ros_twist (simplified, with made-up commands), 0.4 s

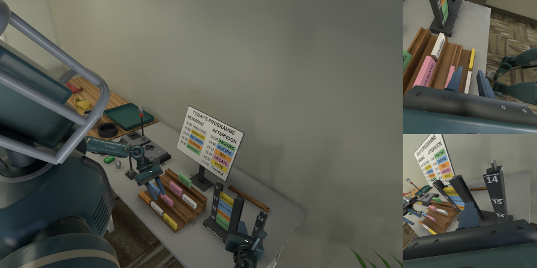R 554 -78 190, 56 78 -29, 76 -62 -21, 0. L 366 247 118, 21 -67 -71, -96 -29 0, 34. Base. Camera 135 -445 897, 44 72 -54, 87 -48 6

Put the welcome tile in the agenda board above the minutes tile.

right_twist: {linear: {x: 0.002, y: -0.010, z: 0.013}, angular: {x: 0.00, y: -0.02, z: 0.00}}
right_gripper: {position: 0.001}
left_twist: {linear: {x: -0.022, y: 0.018, z: -0.081}, angular: {x: -0.04, y: -0.01, z: 0.00}}
left_gripper: {position: 0.034}
cmd_vel: {linear: {x: 0.000, y: 0.000}, angular: {z: 0.000}}
